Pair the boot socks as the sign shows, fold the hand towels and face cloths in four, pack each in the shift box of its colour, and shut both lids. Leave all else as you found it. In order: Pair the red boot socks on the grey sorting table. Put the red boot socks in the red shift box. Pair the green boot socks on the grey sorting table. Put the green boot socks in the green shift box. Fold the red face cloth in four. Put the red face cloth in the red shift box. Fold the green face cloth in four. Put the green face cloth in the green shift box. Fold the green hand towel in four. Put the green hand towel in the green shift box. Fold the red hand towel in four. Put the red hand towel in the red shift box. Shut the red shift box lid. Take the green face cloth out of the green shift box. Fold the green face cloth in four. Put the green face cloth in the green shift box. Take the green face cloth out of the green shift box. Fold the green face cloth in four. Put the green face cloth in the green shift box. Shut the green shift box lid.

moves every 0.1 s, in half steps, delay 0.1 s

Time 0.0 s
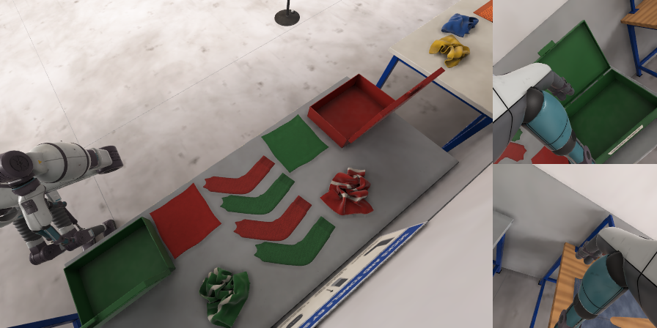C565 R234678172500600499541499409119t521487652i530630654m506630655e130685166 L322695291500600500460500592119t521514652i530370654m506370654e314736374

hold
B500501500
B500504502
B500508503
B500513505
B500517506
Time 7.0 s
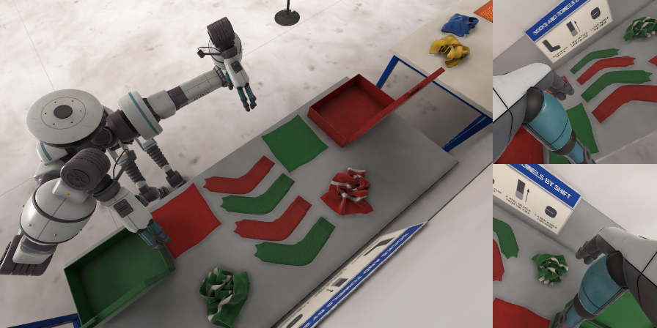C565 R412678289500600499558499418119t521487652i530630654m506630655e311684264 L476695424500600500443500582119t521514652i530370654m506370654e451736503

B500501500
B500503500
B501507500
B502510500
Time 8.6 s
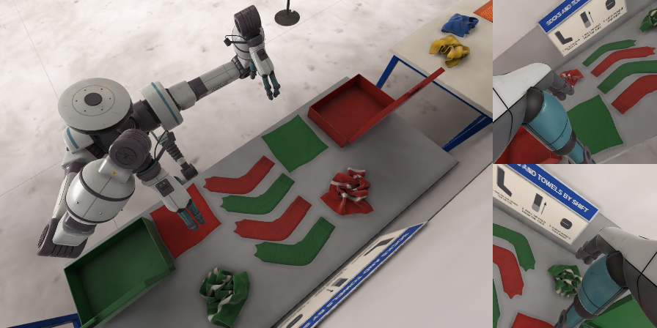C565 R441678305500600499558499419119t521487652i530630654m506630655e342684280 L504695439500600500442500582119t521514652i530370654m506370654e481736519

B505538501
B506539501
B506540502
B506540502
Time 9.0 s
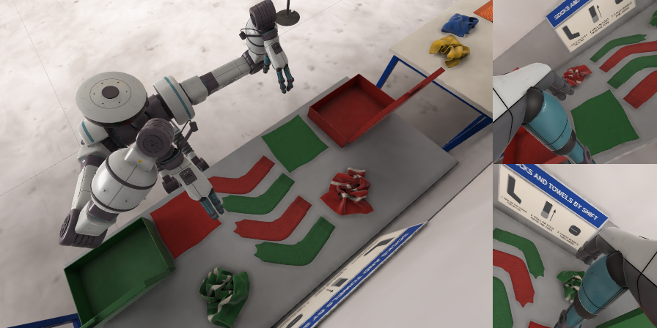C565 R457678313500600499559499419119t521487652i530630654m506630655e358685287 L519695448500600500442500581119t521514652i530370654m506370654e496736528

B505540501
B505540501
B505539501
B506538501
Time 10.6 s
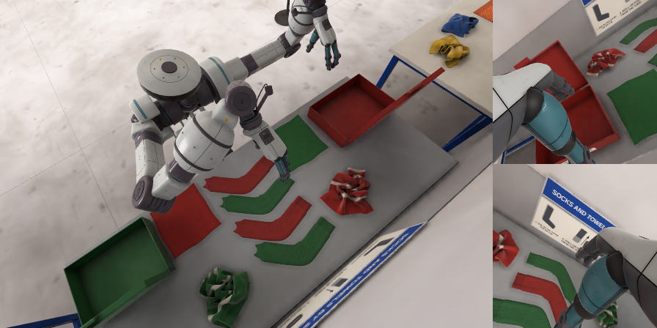C565 R508678341500600499560499420119t521487652i530630654m506630655e408684313 L568695476500600499441500581119t521514652i530370654m506370654e543736555

B501511501
B501507500
B500503500
hold
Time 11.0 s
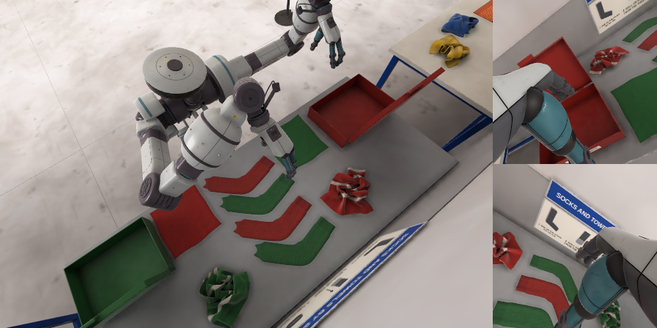C565 R512678343500600499560499420119t521487652i530630654m506630655e411684315 L572695479500600499441500581119t521514652i530370654m506370654e546736557

hold
hold
hold
hold
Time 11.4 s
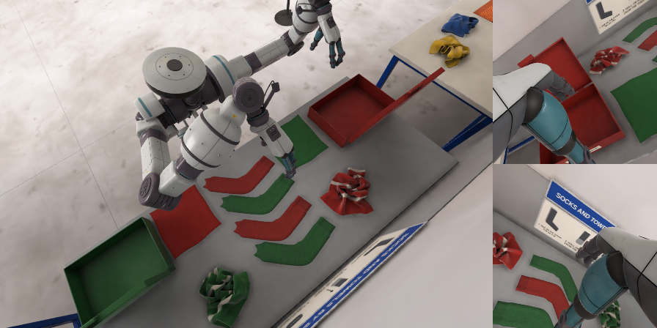C565 R511678343500600499560499420119t521487652i530630654m506630655e411685315 L571695478500600500441500581119t521514652i530370654m506370654e545736557

hold
hold
Re498498500 Le496500503
R500502500 L500502500
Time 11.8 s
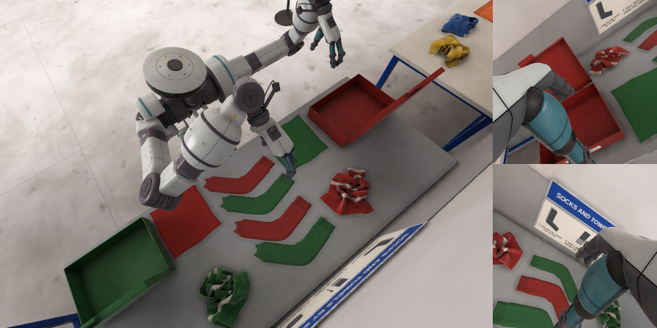C565 R512678343500600499560499420119t521487652i530630654m506630655e411684315 L571695478500600500441500581119t521514652i530370654m506370654e545736557

Re494494497 Le493498505
Re494492497 Le491496507
Re492488497 Le491492509
Re492492497 Le491496509
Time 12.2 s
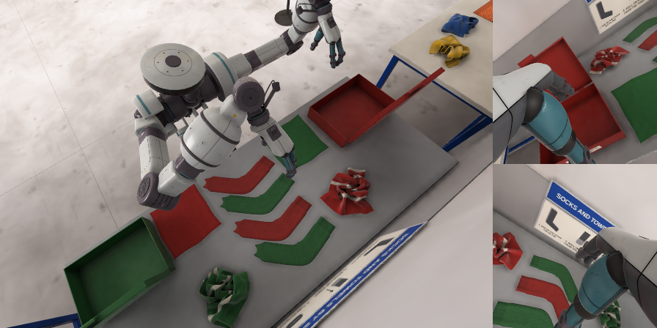C565 R512678343500600499560499420119t521487652i530630654m506630655e410683314 L571695479500600500441500581119t521514652i530370654m506370654e544735559

R500502498e492490497 Le489494509
Re492488497 Le487492508
Re492486497 Le487492510
Re492488497 Le487494508
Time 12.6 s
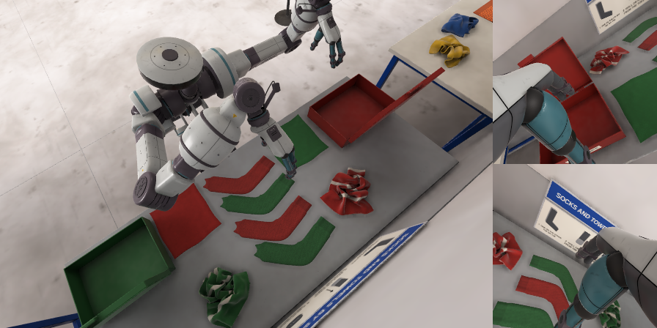C565 R512678343500600499560499420119t521487652i530630654m506630655e408680314 L572695478500600500441500581119t521514652i530370654m506370654e541734561

Re492486497 L500502500e487494508
Re492484497 Le485492508
Re490484497 Le483492510
Re490482497 Le483490510
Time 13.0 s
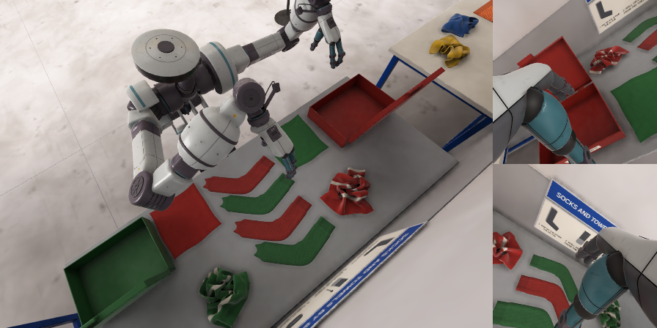C565 R512678343500600499560499420119t521487652i530630654m506630655e406677313 L572695478500600500441500581119t521514652i530370654m506370654e538732563

R500502500e490482497 Le483492508
Re490480499 Le483490508
Re490482499 Le483490508
Re490484499 Le483490508
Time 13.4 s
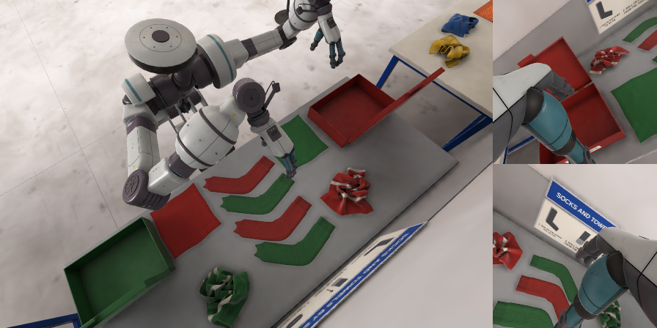C565 R512678343500600499560499420119t521487652i530630654m506630655e404673313 L571695478500600500441500581119t521514652i530370654m506370654e534730564

Re490482499 Le483490508
Re490482499 Le483490506
Re490480501 Le483490506
Re490480501 L500500500e483490506
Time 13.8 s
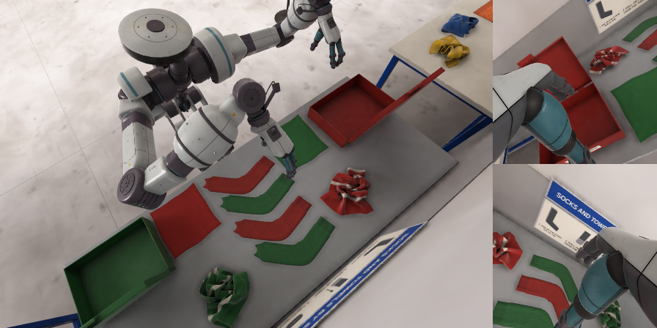C565 R512678343500600499560499420119t521487652i530630654m506630655e402669312 L571695478500600500441500581119t521514652i530370654m506370654e531728566

Re490482501 Le483490506
Re490482503 Le481490504
Re487476504 Le479488505
Re485472504 Le477486507
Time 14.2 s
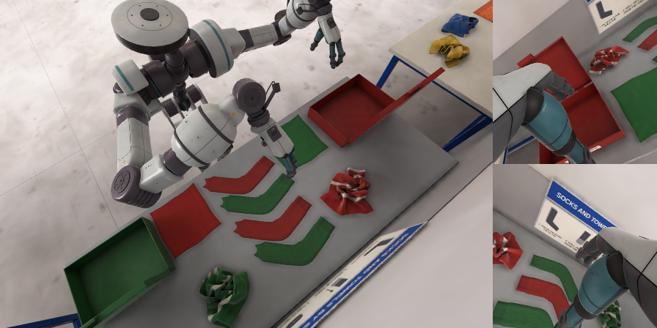C565 R512678343500600499560499420119t521487652i530630654m506630655e400664313 L572695478500600500441500581119t521514652i530370654m506370654e527726567

Re485474506 L498500500e477486507
Re487476506 Le481486506
R500498500e489480505 Le485490504
Re491486505 Le488492502
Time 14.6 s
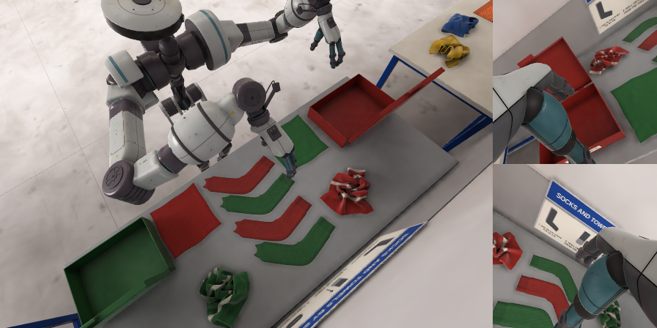C565 R512678343500600499560500420119t521487652i530630654m506630655e397659314 L571695478500600500441500581119t521514652i530370654m506370654e522723569

L502496500
R500496500e496488503 Le494494501
Re496492503
hold
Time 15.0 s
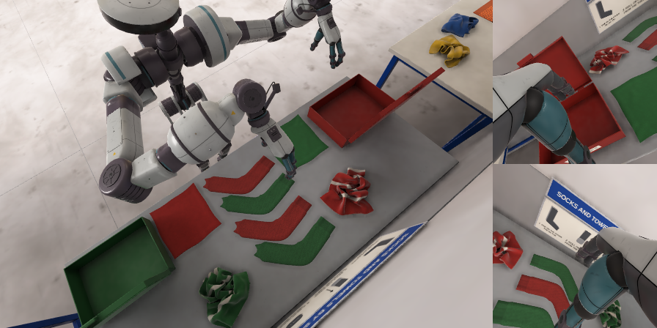C565 R512677343500600499560499420119t521487652i530630654m506630655e396657315 L572695478500600500441500581119t521514652i530370654m506370654e521722569

hold
hold
R500494500
hold
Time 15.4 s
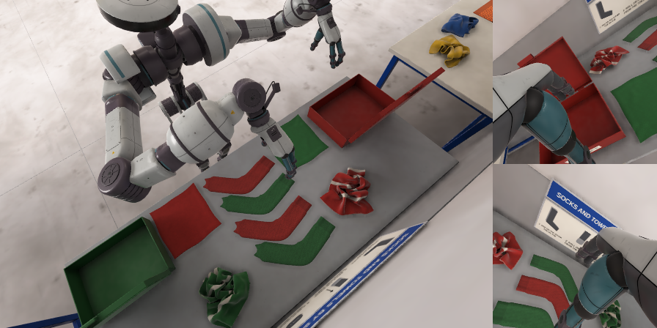C565 R512678343500600499560500420119t521487652i530630654m506630655e396657315 L572695478500600500441500581119t521514652i530370654m506370654e520722569

hold
R493504495500498500500t500503501i500497501m500497500 L488500482500504500500t500497501i500503501m500503500
R485512490500494500500t500506501i500493501m500493500 L477502461500510500500t500494501i500507501m500507500
R476522481500490500500t500510501i500490501m500490500 L466506439500516500500t500490501i500510501m500510500
R471526476500488500500t500511501i500490500m500489500 L459508426500520500500t500489501i500510500m500511500
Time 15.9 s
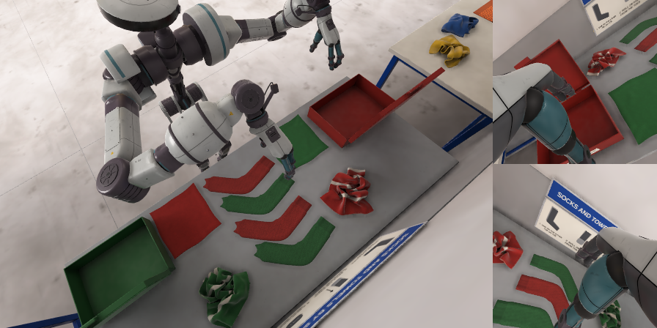C565 R510680342500600499562500422113t522491653i530624655m506626654e391659313 L568695473500600500445500583114t522509653i530376655m506375654e523719568

R471530476500488500500t500511500i500490500m500489500 L458510420500520500500t500489500i500510500m500511500
R471530478500488500500t500511500i500490500m500489500 L458510418498520500500t500489500i500510500m500511500
R473530478500488500500t500510500i500490500m500489500 L462514418498522500500t500490500i500510500m500511500
R473530478500488498500t500510500i500489500m500489500 L464516419498522500500t500490500i500511500m500511500
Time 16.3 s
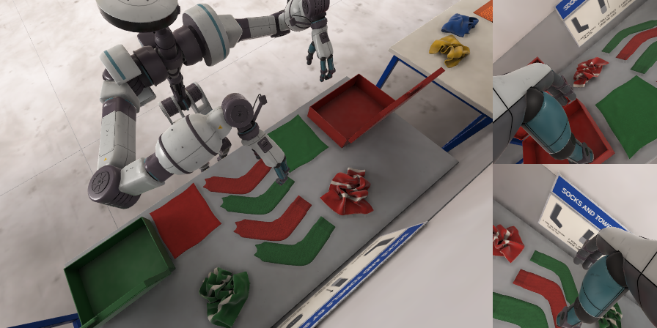C565 R503687336500600499570499429083t522506653i530609655m506610654e381665311 L559698454500600501460500592083t522494653i530391655m506390654e529712566

R473532476500486498500t500511500i500489500m500489500e445520491 L464516419498522500500t500489500i500511500m500511500
R471534474502486500500t500510500i500489500m500489500 L465516417498522500500t500490500i500511500m500511500e536434489
R471534476502488500500t500508500i500496500m500495500 L467518415498522500500t500492500i500504500m500505500
R473532476500488500500t500502500i500497500m500496500 L471520415498522502500t500498500i500503500m500504500
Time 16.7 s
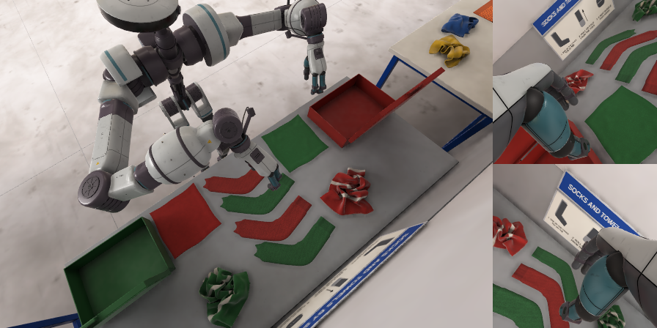C565 R498693331500600499576500435061t522517654i530598655m506598655e370669310 L552702438500600501473499596061t522483653i530402655m506402655e538696563

R475538477500486500500t500502500 L473522416498522502500t500498500
R477536477500486500500i500496500 L475522416496522499500i500504500
R475534478502486498500t500508499i500493499m500496499 L477522416496522499500t500492499i500507499m500504499
R475536478502488498500t500500499i500499500m500499500 L480522421498522502500t500500499i500501500m500501500e531352452
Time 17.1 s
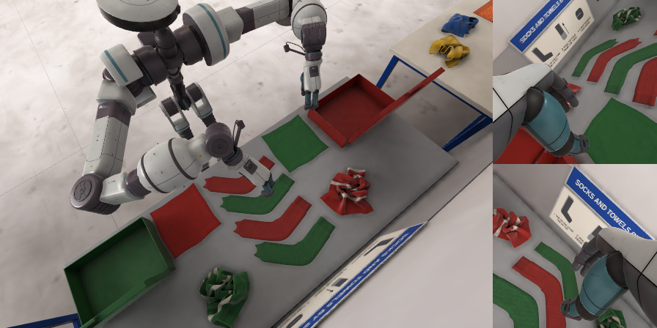C565 R492702326500600499583500444053t522521653i530594655m506595654e361675309 L546707418500600501491499600054t522479653i530406655m506405654e546668556

R475536478500488500500t500499500i500502500 L482522421498522500500t500501500i500498500m500499500e527360435
R477540479500486500500t500497500m500502500 L485526417496522499500t500503500e523374414
R479536477500486500500m500501500 L487526414496524501500m500499500e523394404
R479542477500486500500 L489528414498524502500
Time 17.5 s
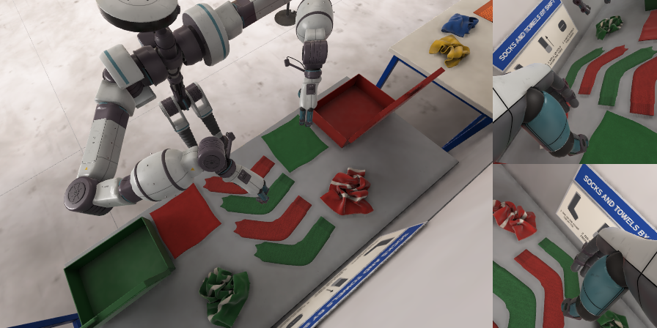C565 R487709322500600499588500452055t521520653i530595655m506595654e352679310 L542712403501600501506499600055t522480653i530405655m506404654e552639538

R479540475500486498500 L491530414498524500500
R479542477500486500500 L491532412498524500500
R477542479500486500500 L493534412498522502500
R480542481502486500500 L497536415496522501500
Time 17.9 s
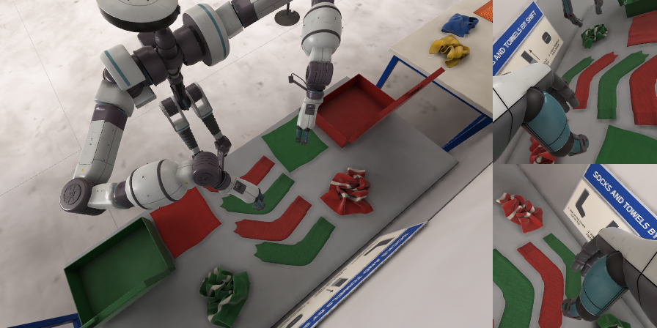C565 R483718317500600499592500461055t521520653i530595655m506596654e345684311 L540719385500600501523499597055t522480653i530404655m506404654e557629514

R481542479502486500500 L499538417496524499500
R483542480500486498500e471510506 L501538417498524500500
R483542478500486498500 L503540416498522500500
R483542478500488500500 L505542416498522500500
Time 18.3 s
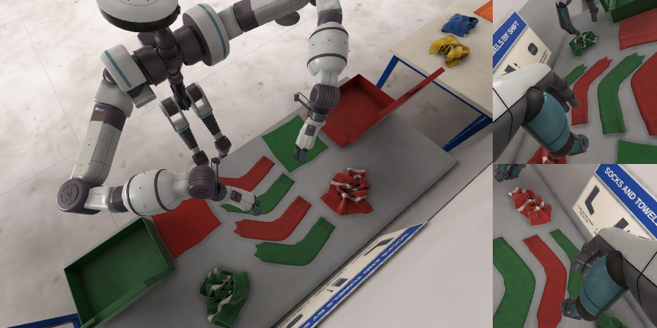C565 R479727312500600500596500472055t521520653i530595655m506596654e338687312 L540727367500600501540499592055t522480653i530404655m506404654e560634493

R485542480500488500500 L507542418498522500500
R485544480500486500500 L508544420498522500500
R484542482500486498500 L510544423498520500500
R484544482500488500500 L510544423498520500500
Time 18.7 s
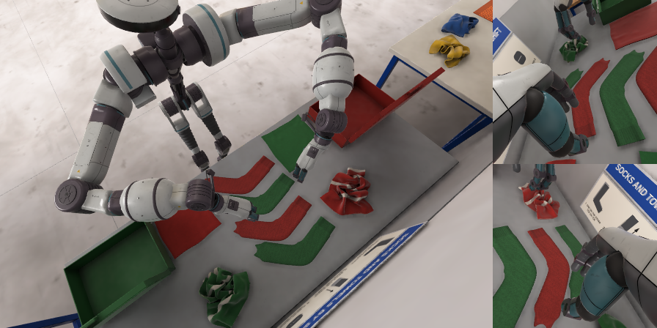C565 R475736308500600499598500481055t521520653i530595655m506596654e335691314 L542736350500600500554500584055t522480653i530404655m506404654e561644473

R486540482500488500500 L510542427500520500500
R490536485500490500500 L511538435500518500500
R491528489500492500500 L510530451498512500500
R495520493500494500500 L508520467498508500500
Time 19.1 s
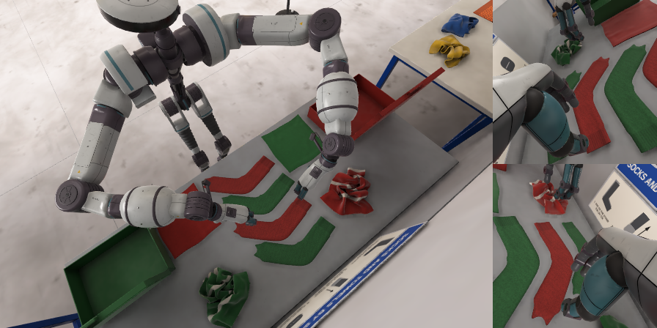C565 R473745304500600500599500489055t521520653i530595655m506596654e333694315 L544745335500600501566500576055t522480653i530404655m506404654e559655457

L504510482
R498504500 L503504494498502498500
Re498494500
L500500500500500500500
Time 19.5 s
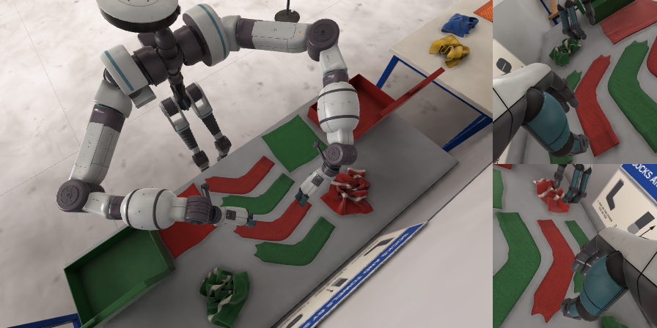C565 R472747304500600500600500492055t521520653i530595655m506596654e333694315 L545747331500600500568500574055t522480653i530404655m506404654e559657454

hold
hold
L496496516
R500498500 L493490535500496500500
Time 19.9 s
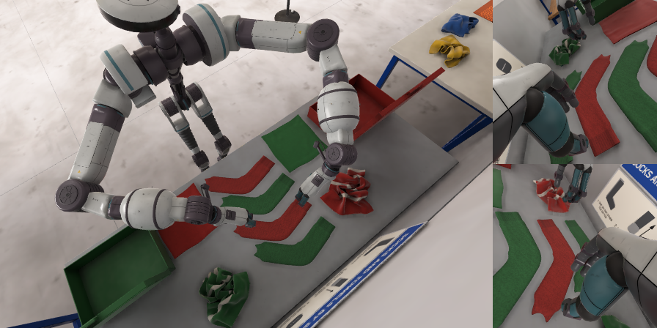C565 R472747304500600500600500491055t521520653i530595655m506596654e332693315 L545747332500600500568500574055t522480653i530404655m506404654e559656455

L492484559500494500500
L490480577500492500500
L489478587500490500500
L489478587500490500500
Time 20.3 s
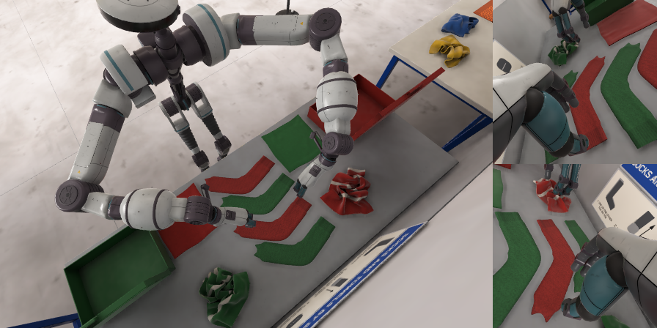C565 R472747304500600500600500491055t521520653i530595655m506596654e332693315 L543744345500600500564500577055t522480653i530404655m506404654e562650471

L487478587500492502500
L487480587502492502500
L489480587502492500500
L489478587502492500500
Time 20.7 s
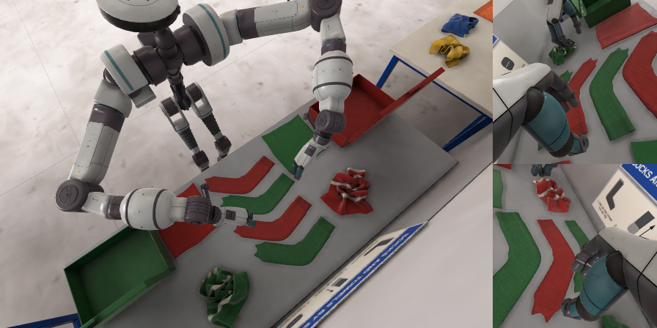C565 R472747304500600500600500491055t521520653i530595655m506596654e332693315 L540739364500600500558500581055t522480653i530404655m506404654e563645492

L487478587502490502500
L487480587502490502500
L489480587502492500500
L489478587502492500500
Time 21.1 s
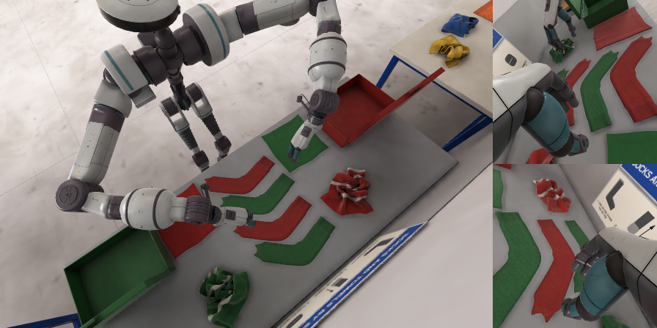C565 R472747304500600500600500491055t521520653i530595655m506596654e332693315 L537734383500600499553500585055t522480653i530404655m506404654e561645513

L487478587502492500500
L487480587502492500500
L489480587502490500500
L489478587502490500500
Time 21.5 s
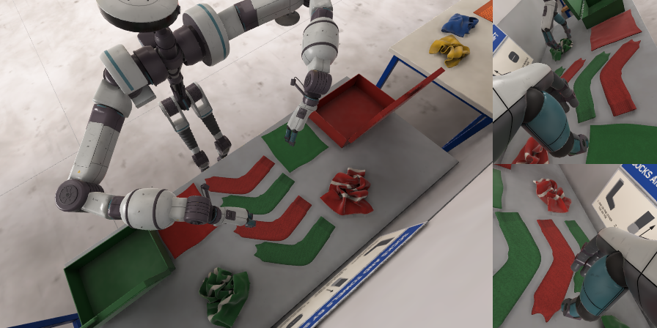C565 R472747304500600500600500491055t521520653i530595655m506596654e332693315 L534730402500600500547500588055t522480653i530404655m506404654e556652536

L489480581502492500500
L491482571502494500500
L495488556502494502500
L497492540
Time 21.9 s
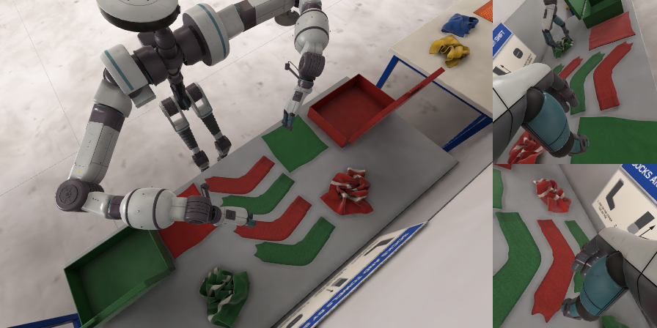C565 R472747304500600500600500491055t521520653i530595655m506596654e332693315 L531726418500600499542501591055t522480653i530404655m506404654e548667555

L499494522502498500500
hold
hold
hold
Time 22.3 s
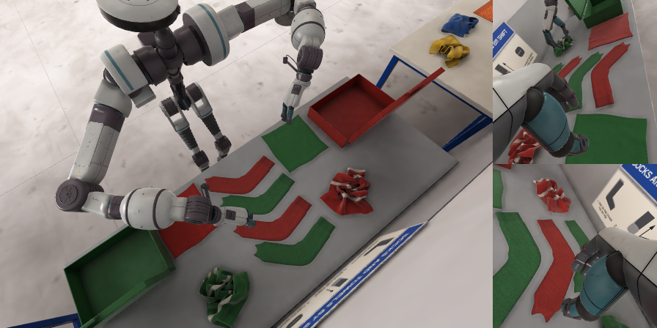C565 R472747304500600500600500491055t521520653i530595655m506596654e332693315 L531724422500600499540500592055t522480653i530404655m506404654e546671557

hold
hold
hold
L502502500
L504502501
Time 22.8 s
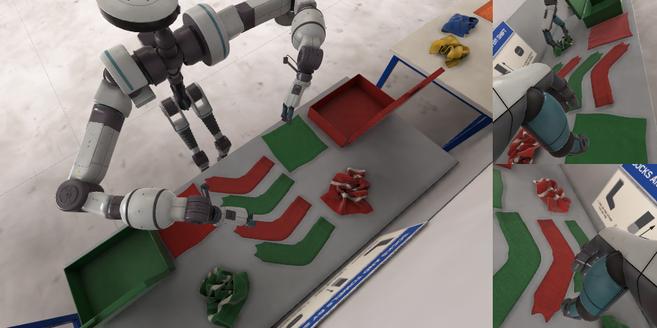C565 R472747304500600500600500491055t521520653i530595655m506596654e332693315 L531725422500600500540500592055t522480653i530404655m506404654e546671557

L506502501500498500500
L506502501
L506502503500498500500
L508502503500498502500
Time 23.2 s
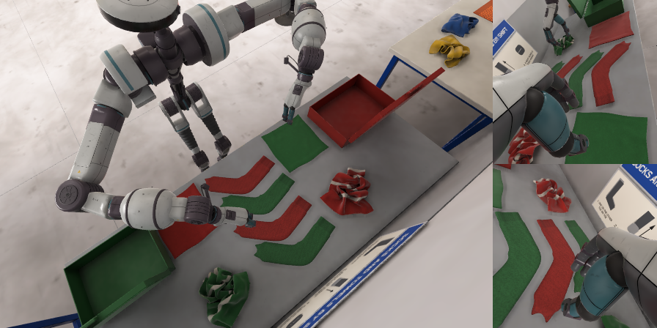C565 R472747304500600500600500491055t521520653i530595655m506596654e332693315 L532725422500600500539500592055t522480653i530404655m506404654e546671558

L510502501500498502500
L512504502498498500500
L512504502498496500500
L512504502500496502500e494516503
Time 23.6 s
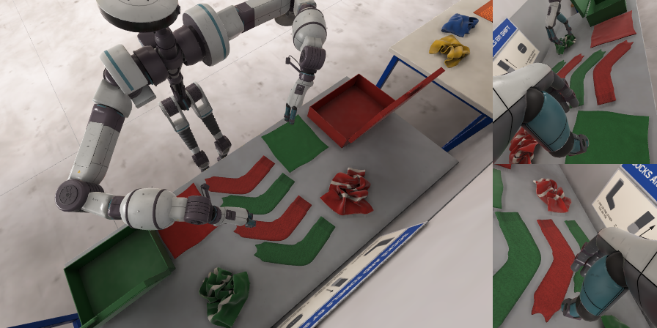C565 R472747304500600500600500491055t521520653i530595655m506596654e332693315 L535726423499600499537501593055t522480653i530404655m506404654e545673559

L512504502500498502500e498518502
L512506502498498502500e496518503
L512508502498496502500e496514503
L514508500500496502500e498514500
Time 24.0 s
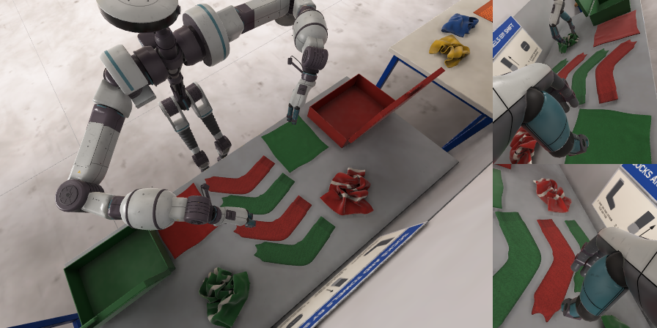C565 R472747304500600499600500491055t521520653i530595655m506596654e332693315 L537727423498600498535503594055t522480653i530404655m506404654e544676560

L512510500500496502500e498520500
L512508498498498502500e496524503
L512510498498498502500e498518498
L513510496497496504500e498520498
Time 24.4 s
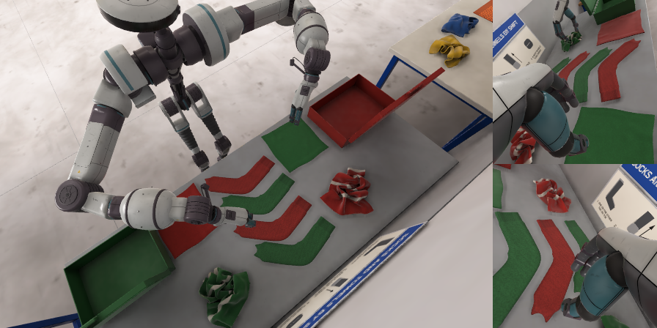C565 R472746304500600499600500491055t521520653i530595655m506596654e332693315 L540729423496600497533504594055t522480653i530404655m506404654e544680560

L511512495e498526498
L511508491498498502500e498526498
L509514491497498504500e501524492
L509514489e501528494
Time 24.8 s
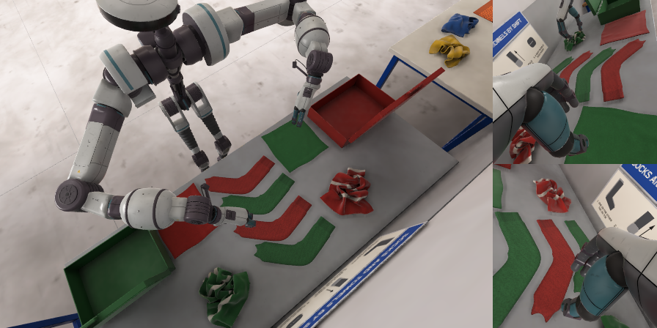C565 R472747304500600500600500491055t521520653i530595655m506596654e332693315 L543732421493600495531507595055t522480653i530404655m506404654e544685559

L508512489498500502500e501528490
L506510485497500504500e504524488
L504514484497500504500e504526484
L504514482497500504500e504528484
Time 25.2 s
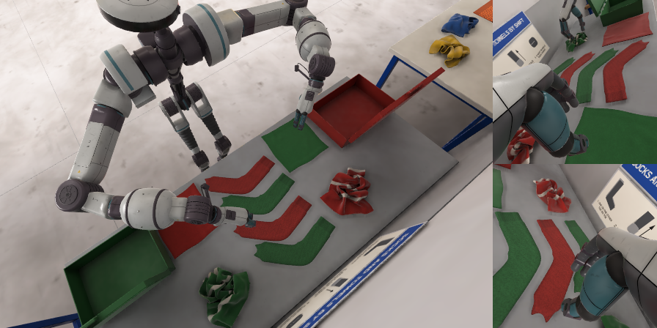C565 R472747304500600500600500491055t521520653i530595655m506596654e332693315 L544734418491599494531509595055t522480653i530404655m506404654e544691556

L503512480498502502500
L501514478498502502500
L499512474497502504500e507524477
L497512473497504504500e510518473
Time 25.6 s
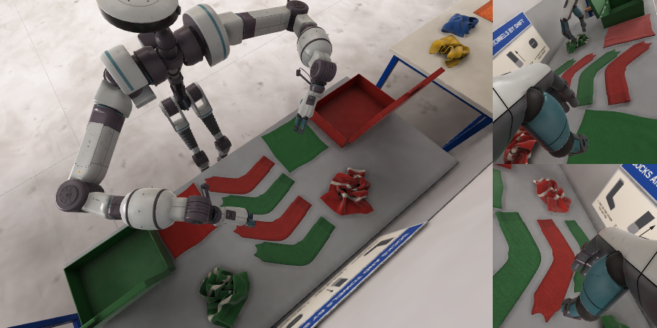C565 R472747304500600500600500491055t521520653i530595655m506596654e332693315 L544737413489599493532511594055t522480653i530404655m506404654e546697552

L498510471498504502500e510518473
R500502500 L496512471498504502500e510520471
L494508469498504502500e512514469
L494508469500504500500e512514467
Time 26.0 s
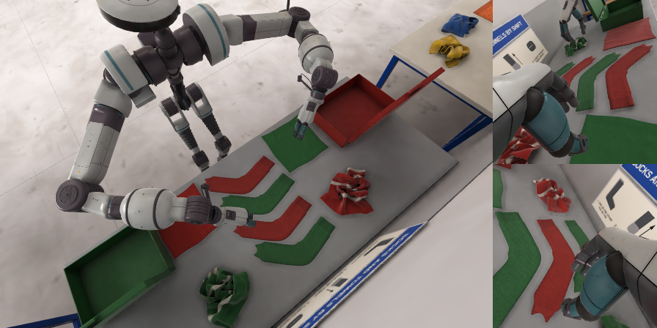C565 R472747304500600500600500491055t521520653i530595655m506596654e333693315 L543739407487599492535512593055t522480653i530404655m506404654e548700545

L494508467500504500500e513514465
L492508467498506500500e513510465
L492506467498506500500e513506465
L492504467500506500500e513504463
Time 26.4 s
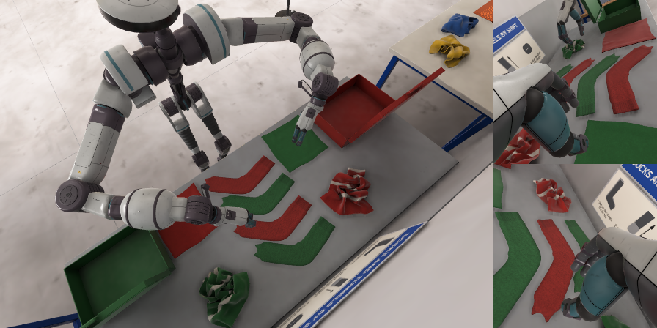C565 R472747304500600500600500491055t521520653i530595655m506596654e333693315 L541741400487599492539513591055t522480653i530404655m506404654e551703538

L492504467500506498500e513502463
L490504466500506498500e513502463
L490502466500506498500e515500464
L490500468500508498500e515496466
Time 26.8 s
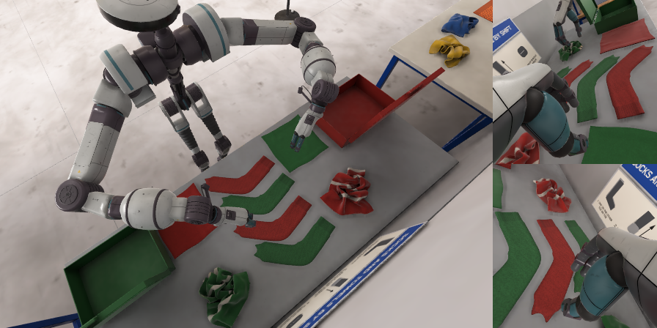C565 R472747304500600500600500491055t521520653i530595655m506596654e333693315 L540742393487599493543511590055t522480653i530404655m506404654e554703529

L490500468500508498500e513494465
L492498471501506496500e513492465
L493500473501506496500e512492467
L491500473501506496500e512490467
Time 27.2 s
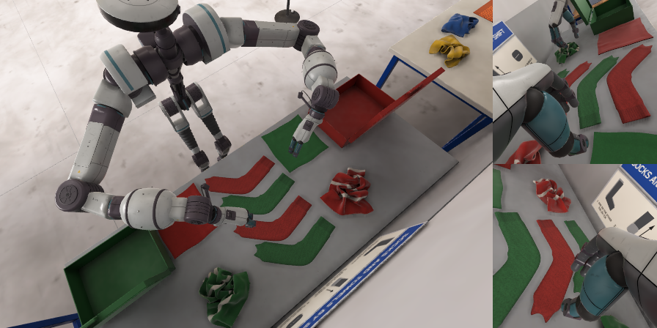C565 R472747304500600500600500491055t521520653i530595655m506596654e333694315 L538742387489599495548510587055t522480653i530404655m506404654e557702522

L493494473501506496500e510486467
L493498475503506496500e510488469
L495498477503506496500e510488471
L497498479501504496500e508490473
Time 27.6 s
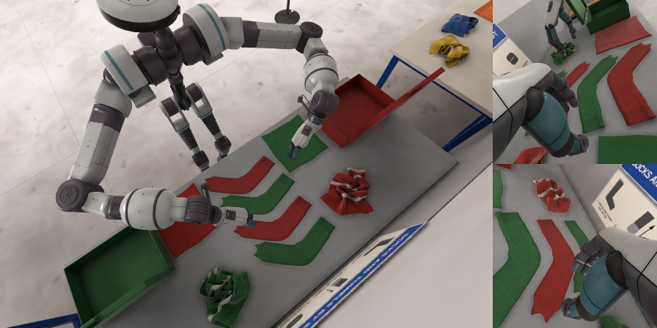C565 R472747304500600500600500491055t521520653i530595655m506596654e333693315 L537741381492600497553507585055t522480653i530404655m506404654e559700515

L497496479501504494500e507486477
L496496483501504494500e507484477
L498496484501504496500e507484479
L498498486503504496500e507486479
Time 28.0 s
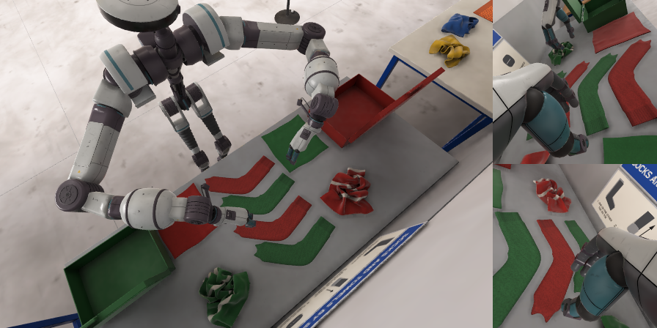C565 R472747304500600500600500491055t521520653i530595655m506596654e333693315 L536741377496600498555504583055t522480653i530404655m506404654e561697510

L500496486503504496500e507486481
L500496488501504496500e506488485
L499496490501502496500e504490486
L499498492e504490488
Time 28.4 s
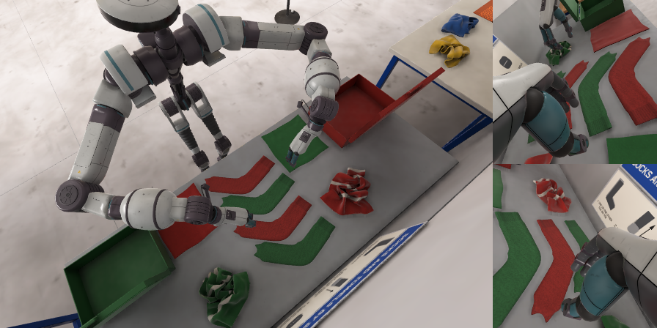C565 R472747304500600500600500491055t521520653i530595655m506596654e333693315 L536740374498600499557501582055t522480653i530404655m506404654e562694506

L501496492500502498500e503490490
L501500494e501496490
L499498494500502498500e501494492
hold
